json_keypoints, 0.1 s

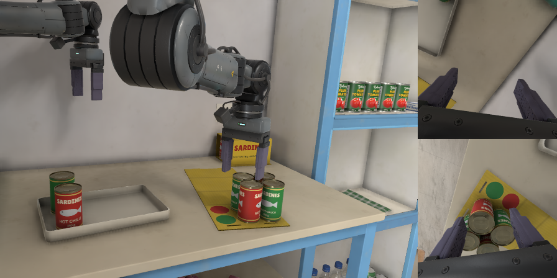R 356 -142 126, 0 0 -100, -20 98 0, 72. L 229 318 252, 0 0 -100, 0 100 0, 94. Base. Camera -255 -583 361, 73 65 -22, 68 -73 6
{"right": {"points": [356.1, -142.6, 246.0, 365.8, -187.4, 126.0, 347.1, -97.3, 126.1]}, "left": {"points": [229.3, 318.4, 371.5, 229.4, 375.3, 251.5, 229.4, 261.3, 251.6]}, "base": [0.0, 0.0, 0.000]}

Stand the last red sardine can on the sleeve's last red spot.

{"right": {"points": [314.0, -115.4, 251.1, 323.2, -160.1, 131.0, 304.6, -70.0, 131.3]}, "left": {"points": [228.5, 318.7, 371.5, 228.4, 375.7, 251.5, 228.5, 261.7, 251.5]}, "base": [-0.1, 0.0, 0.000]}
